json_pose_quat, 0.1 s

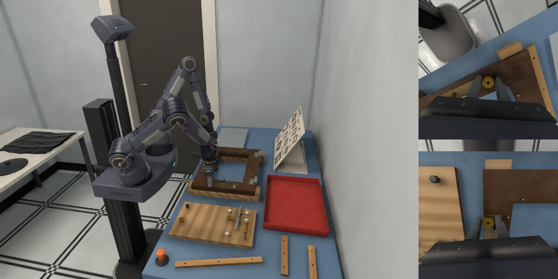R 397 -8 91, 0 0 -100, -9 100 0, 30. L 314 304 93, 1 0 -100, 53 85 0, 31. Base. Camera 705 -1111 907, -24 86 -45, 97 24 -5
{"right": {"position": [0.397, -0.008, 0.091], "rotation": [0.000, -0.045, 0.999, 0.002], "gripper": 0.030}, "left": {"position": [0.314, 0.304, 0.093], "rotation": [0.004, 0.275, 0.962, 0.001], "gripper": 0.031}, "base": [0.000, 0.000, 0.000]}

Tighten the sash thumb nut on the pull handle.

{"right": {"position": [0.397, -0.007, 0.092], "rotation": [0.000, -0.001, 1.000, 0.002], "gripper": 0.038}, "left": {"rotation": [0.004, 0.232, 0.973, 0.001], "gripper": 0.017}}
